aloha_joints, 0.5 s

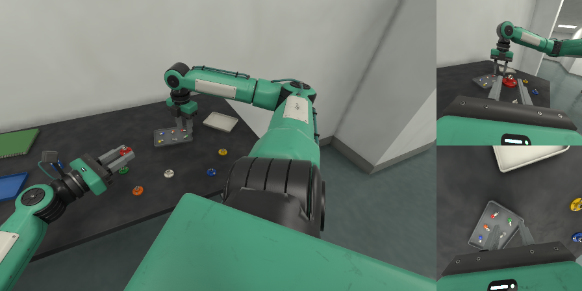R joints -16 80 20 101 82 -95 -71, 442 -615 50, 0 2 -100, -98 20 1, 41. L joints 60 -5 -75 75 136 -34 103, 478 -358 135, -29 -96 1, -96 29 0, 30. Torso joints 586. Camera 86 -82 533, 28 -68 -68, -93 -37 0
[1.042, -0.095, -1.307, 1.302, 2.366, -0.587, 1.792, 0.28, -0.284, 1.400, 0.348, 1.766, 1.435, -1.656, -1.233, 0.37, 0.586]

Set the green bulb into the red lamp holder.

[1.042, -0.095, -1.307, 1.301, 2.366, -0.588, 1.792, 0.19, -0.288, 1.403, 0.318, 1.762, 1.425, -1.626, -1.244, 0.37, 0.586]
